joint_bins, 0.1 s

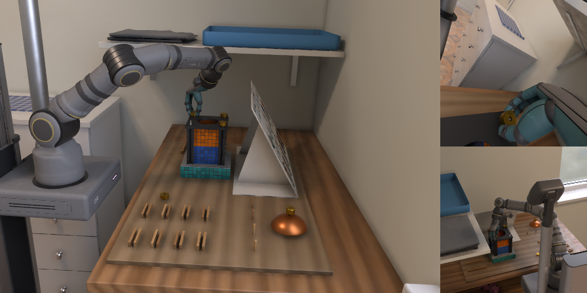R joints 9 46 62 71 -3 84 -90, 405 281 995, 0 0 -100, -70 72 -1, 19, tips 13 23 104, 21 54 105, 6 55 105. Torso joints 495. Base. Camera 579 -1007 1344, -6 94 -34, 100 8 3

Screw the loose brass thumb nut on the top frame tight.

142 109 129 151 141 99 151 12 128 128 128 128 127 128 128 128 128 128 128 128 128
